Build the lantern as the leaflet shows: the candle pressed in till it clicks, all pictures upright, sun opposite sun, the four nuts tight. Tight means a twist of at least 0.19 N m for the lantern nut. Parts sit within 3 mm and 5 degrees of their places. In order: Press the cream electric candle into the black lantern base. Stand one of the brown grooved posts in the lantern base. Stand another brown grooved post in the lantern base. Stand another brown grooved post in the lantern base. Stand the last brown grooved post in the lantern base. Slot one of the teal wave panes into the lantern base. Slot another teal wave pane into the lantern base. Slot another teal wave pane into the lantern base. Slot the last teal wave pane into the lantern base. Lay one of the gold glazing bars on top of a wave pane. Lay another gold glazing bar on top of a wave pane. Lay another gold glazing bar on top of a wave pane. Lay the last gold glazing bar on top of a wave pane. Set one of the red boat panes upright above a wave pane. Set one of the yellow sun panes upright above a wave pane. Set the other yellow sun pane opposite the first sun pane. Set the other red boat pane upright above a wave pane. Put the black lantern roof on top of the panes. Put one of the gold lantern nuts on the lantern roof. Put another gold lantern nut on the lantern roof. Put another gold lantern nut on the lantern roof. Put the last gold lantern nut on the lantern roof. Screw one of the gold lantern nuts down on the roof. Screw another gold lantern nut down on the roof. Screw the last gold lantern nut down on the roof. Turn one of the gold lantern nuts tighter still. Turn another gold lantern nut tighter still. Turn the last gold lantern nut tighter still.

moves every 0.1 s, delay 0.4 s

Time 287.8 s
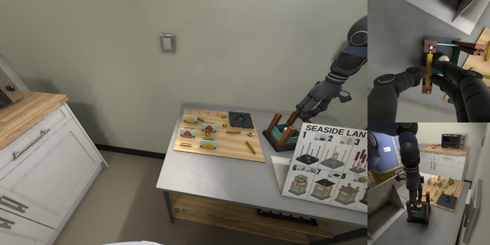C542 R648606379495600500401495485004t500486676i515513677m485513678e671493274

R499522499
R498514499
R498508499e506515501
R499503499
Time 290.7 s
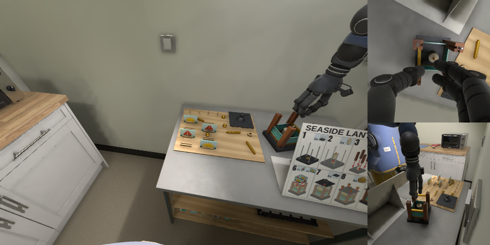C542 R633596375496600501401496483015t500481677i515518678m485518678e671490272

R444524485500498499500e492508521
R449533485500498499500e492513525
R455540488500498500500e493518527
R463547489e495525527
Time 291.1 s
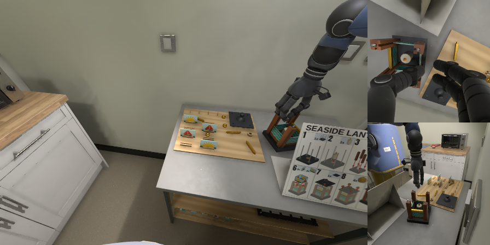C542 R612599370499600501402499481015t500481677i515518678m485518678e666487277

R473548492e497527524
R484544495500499500500
R492534497
R496523498
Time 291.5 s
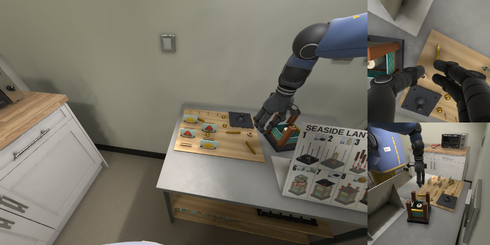C542 R592618365500600501402501479015t500481677i515518678m485518678e662493289

R498512498
hold
hold
hold
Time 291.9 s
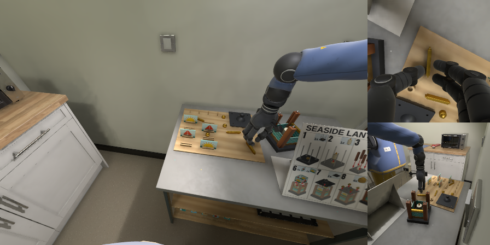C542 R589631364501600500402501478015t500481677i515518678m485518678e661502296

R499503500
R499508500
R499514500
R499517500501501500500e503512503
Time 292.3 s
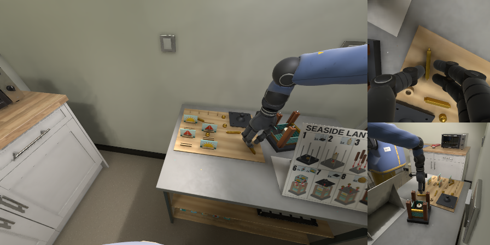C542 R589632364500600501402501478015t500481677i515518678m485518678e662503296

R500515499e502510502
R499510499e502507501
R499504499
hold
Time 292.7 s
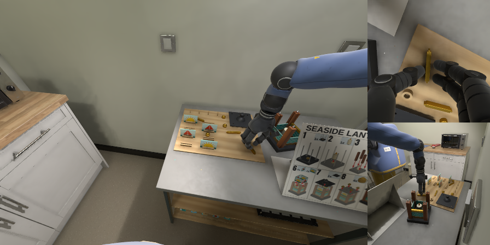C542 R589638364500600501402500478015t500481677i515518678m485518678e662506298

hold
hold
Rt500499500
Rt500504500i500497500m500496500
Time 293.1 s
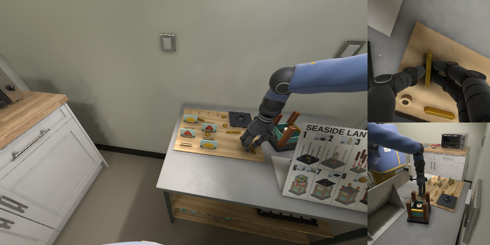C542 R589640364500600502402501479014t500481677i515518678m485518678e662507298

Rt500505500i500496500m500495500
Ri500496500m500495500
Rt500505500i500496500m500495500
Rt500503499i500498500m500497499
Rt500510495i500493497m500492496
Rt500517492i500488495m500487494
Rt500519491i500486494m500485494
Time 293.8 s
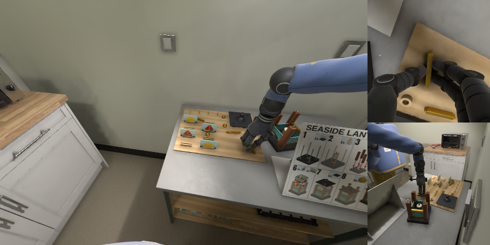C542 R589640364500600502402501479007t500485677i515515678m485514679e662507298

R498498499i500486494m500485494
R498493499500499501500
R499485499
R501472500
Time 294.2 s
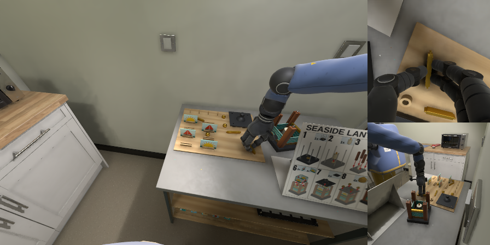C542 R589641364500600502402501479005t500486676i515514678m485513678e662507298

R502460501e500479488
R507447503499501500500e501472482
R514440505e503471477
R525441509499502501500e506475473
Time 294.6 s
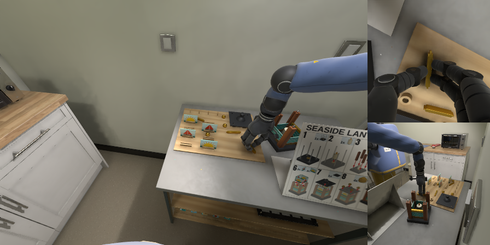C542 R589637364499600501403500478004t500487676i515514678m485513678e663505295

R535446512499503501500e508480473
R545455516499503501500e509487476
R550466518500503501500e509493480
R549482517500504501500e508500487
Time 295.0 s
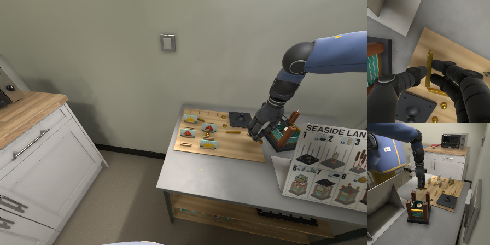C542 R594615365499600501402499479004t500487676i515514678m485513678e664493286

R543496515500503501500e507506493
R528505510500502500500
R514509505
R503506501
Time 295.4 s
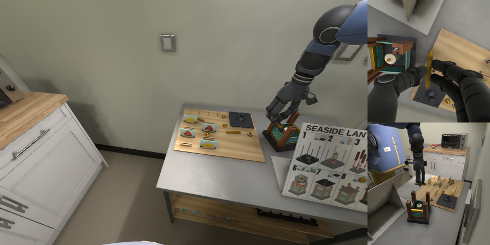C542 R613599372496600501401496483004t500487676i515514678m485513678e668489277

hold
hold
hold
R500501500502499500500
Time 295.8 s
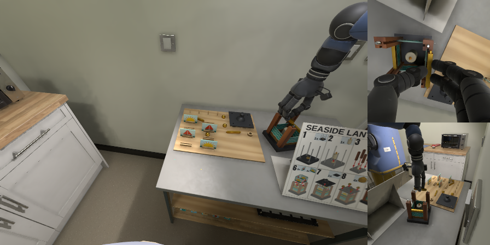C542 R624601376495600501401495486004t500487676i515514678m485513678e669491276

R500504501504499501500
R499504500504499501500
R498502499
R497500499
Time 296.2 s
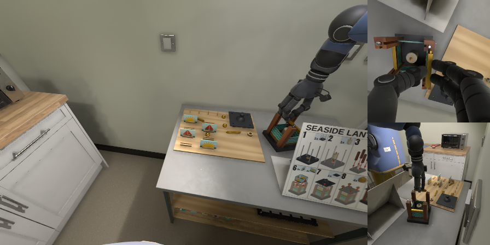C542 R624601376495600501401496486004t500487676i515514678m485513678e669492276

R496500499501500500500
R498499499
R501499499
R502499500
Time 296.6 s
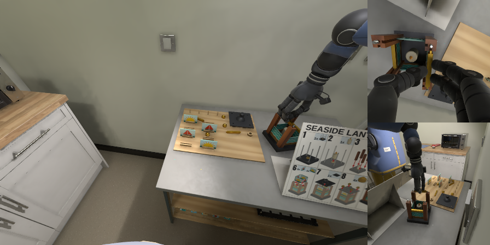C542 R624603376494600505401495484004t500487676i515514678m485513678e671493274

R501499500
R499499498
R498499496
R498500497498500500500
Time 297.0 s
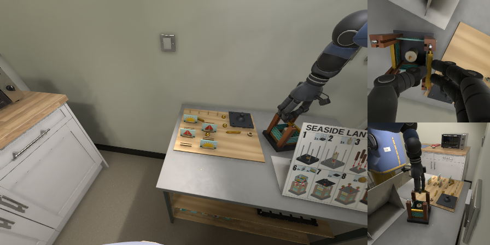C542 R624604376494600506401495484004t500487676i515513677m485513678e672494273

R498500499497500499500
R497500500
R496499499
R498498499499500500500
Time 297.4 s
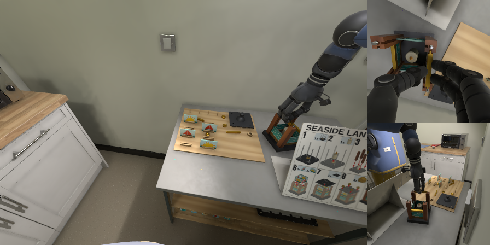C542 R624604375494600506401495484004t500487676i515513677m485513678e672494273

R500498499
R501499500
R502499500
R500500500499500500500
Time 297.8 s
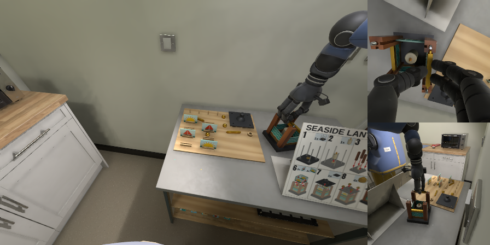C542 R624604375495600503401495484004t500487676i515513677m485513678e671494275

R497500501498500499500
R496500501498500499500
hold
R499498499
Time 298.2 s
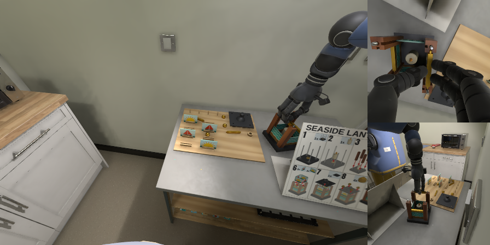C542 R625605375495600502401495484004t500487676i515514677m485513678e671494276

hold
R499499499
R498504499
R498512499500500499500e499504505
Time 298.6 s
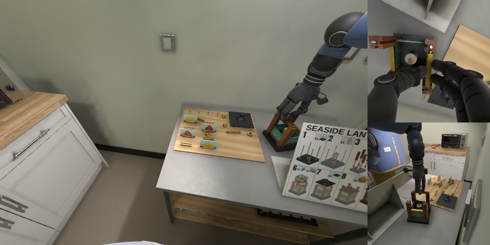C542 R624605376495600500401495485004t500487676i515514677m485513678e669493278

R498522499501500495500
R497529499501500492500
R497528499501499493500
R498522499501500495500
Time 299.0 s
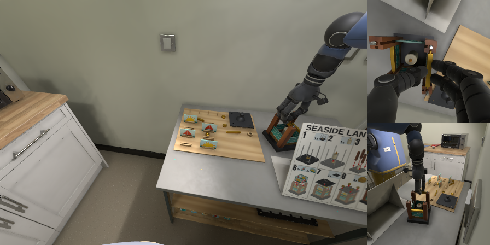C542 R624607376495600500401495485004t500487676i515514677m485513678e669494278

R499514499
R499509499501500499500
hold
hold
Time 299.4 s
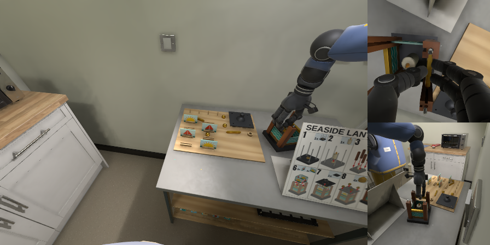C542 R624618376504600501401504484004t500487676i515514677m485513678e667497284

hold
Rt500516493
R498499499t500508497i500493497m500493497
Rt500499500i500501500m500501500
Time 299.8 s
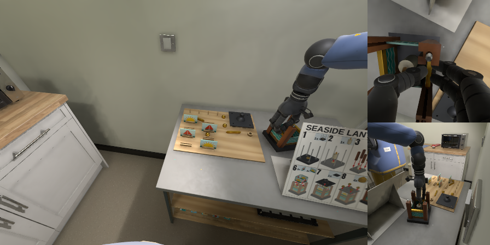C542 R624622376506600502401506484004t500487676i515514677m485513678e668499284

Rt500499500i500502500m500502500
Rt500498500i500503500m500503500
Rt500498500
Ri500502500m500502500
Ri500500499
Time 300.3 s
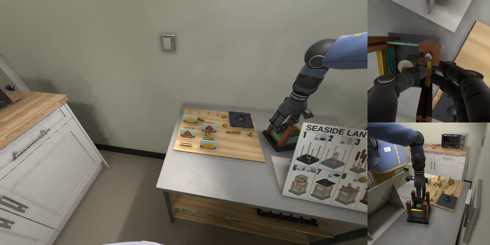C542 R624622376506600502401506484007t500485676i515515678m485514678e668499284

Rt500498500i500501500m500501500
R499495500m500501500
R499489500
R499478500500500501500t500499500e499490495
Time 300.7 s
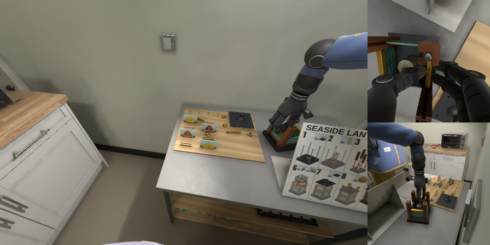C542 R624622376506600502401506484012t500483676i515517677m485517678e668499284

R499467500500500503500e500486490
R500457500499500505500e502486486
R500452500498500507500e503488485
R496457501498497506500e499488490
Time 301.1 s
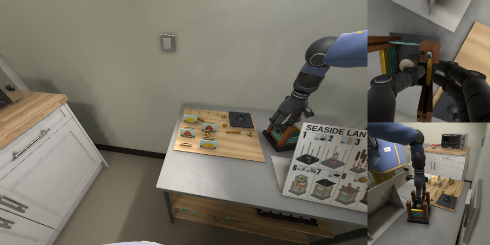C542 R624618376505600502401505484014t500481677i515518678m485518678e667497283

R488469503499491503500e493488500
R474485507500481501500e486490513
R460498511501470500500e480491523
R450512514501462499500e475495532
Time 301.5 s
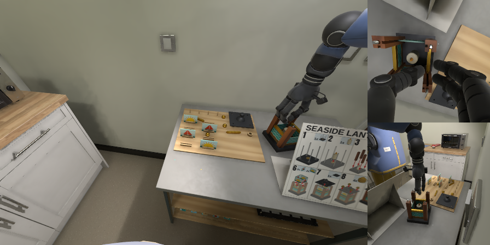C542 R623600376497600501402497483015t500481677i515518678m485518678e668490277

R445520515502458498500e471498538
R444527515502457499500e470502539
R446531514502458499500e470505539
R450536513502460499500e470511539
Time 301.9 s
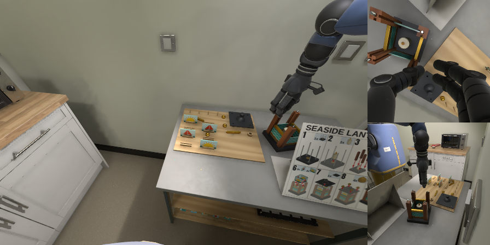C542 R606600381497600500420497440015t500481677i515518678m485518678e660485286

R453540512501463500500e471514538
R461542510501470500500e475518534
R471539507501479500500e482520528
R483531504501488500500e492519518
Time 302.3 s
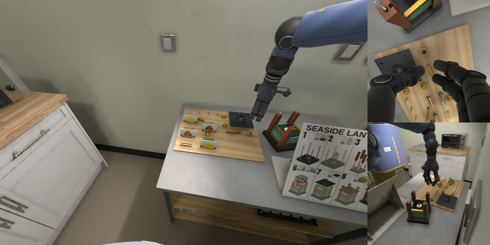C542 R587612387500600500462500408015t500481677i515518678m485518678e646486302

R493522501501494500500e498515510
R498511500e502509504
Re502505501
hold
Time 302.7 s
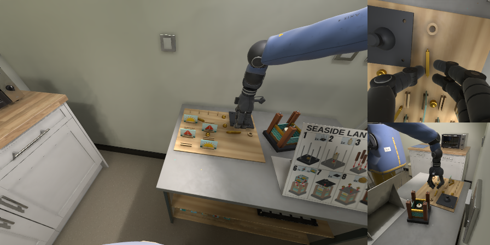C542 R575629390500600500494500400015t500481677i515518678m485518678e637493314

hold
R499500500
R499504500
R499508499
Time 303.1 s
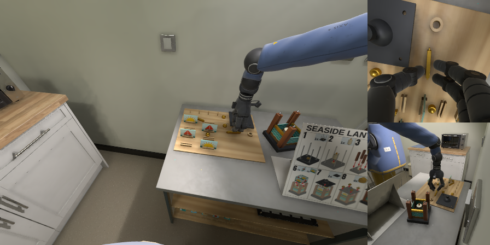C542 R574631390500600500496500400015t500481677i515518678m485518678e637494315

R499514499
R499518499
R498516499501501501500
R498510499
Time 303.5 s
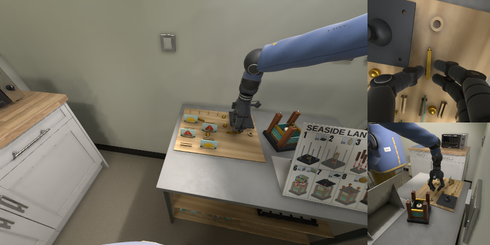C542 R574633391500600500496500400015t500481677i515518678m485518678e637495316

R499504499500500500500
hold
hold
Rt500504500i500497500m500496500
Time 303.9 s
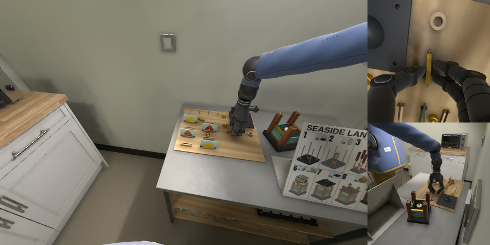C542 R574640390499600501495501400015t500481677i515518678m485518678e638500318

Ri500496500m500495500
Rt500505500m500495500
Rt500505500i500496500m500495500
Rt500499500i500496501m500499500
